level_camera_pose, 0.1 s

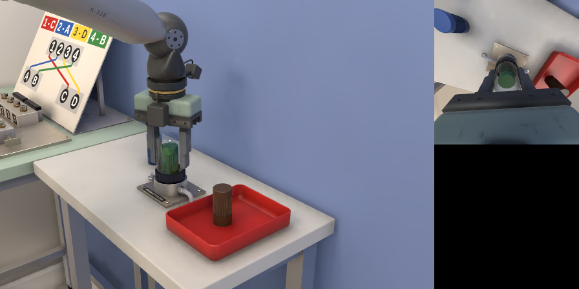R -86 375 842, 0 100 0, 91 0 -40, 49. Camera 444, 0 38 92, 100 0 0
R478594461500600500591500460049

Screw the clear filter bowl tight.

R478594460500600500581500442039
